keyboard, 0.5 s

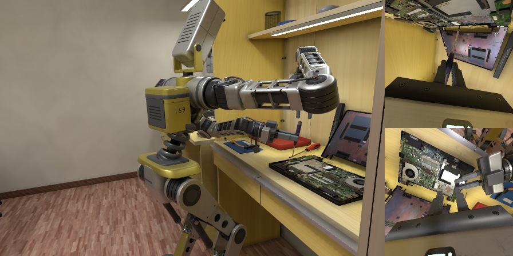R 398 175 898, 0 100 0, -83 1 56, 28. L 381 267 930, 90 17 -41, 43 -8 90, 15. Base. Camera 399, -1 22 98, 100 5 0

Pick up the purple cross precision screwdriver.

R> a5 f7 w19 q8 L> d4 r5 s8 k8 e1 l6 x15
